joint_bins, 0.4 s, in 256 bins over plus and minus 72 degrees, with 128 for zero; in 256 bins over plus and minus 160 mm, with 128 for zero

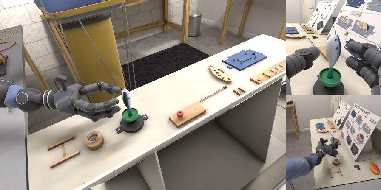R joints 41 65 -88 118 17 14 139, 633 -118 134, 48 88 -6, 88 -48 3, 47, tips 0 -35 177, 15 34 178, -15 34 178. Torso joints 828. Base. Camera 1037 -197 484, -68 30 -66, 48 87 -10

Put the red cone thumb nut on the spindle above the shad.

152 131 131 130 80 129 137 78 128 128 128 128 128 128 128 128 128 128 128 128 128
